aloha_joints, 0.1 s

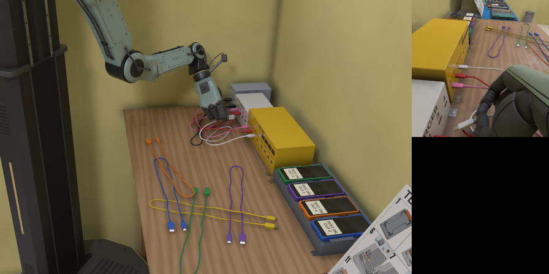R joints -74 17 70 -39 -99 153, 377 424 43, 43 25 -87, 34 -93 -10, 0, tips 20 50 129, 25 63 132, 8 55 75, -14 52 67. Torso joints 761. Base. Camera 820 -1055 830, -29 82 -49, 93 36 5
[-1.284, 0.301, 1.226, -0.688, -1.729, 2.662, 0.00, 0.020, 0.050, 0.129, 0.025, 0.063, 0.132, 0.008, 0.055, 0.075, -0.014, 0.052, 0.067, 0.761, 0.000, 0.000, 0.000]

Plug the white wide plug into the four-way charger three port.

[-1.312, 0.255, 1.305, -0.687, -1.773, 2.663, 0.00, 0.024, 0.060, 0.124, 0.027, 0.054, 0.126, 0.008, 0.055, 0.076, -0.014, 0.052, 0.067, 0.761, 0.000, 0.000, 0.000]
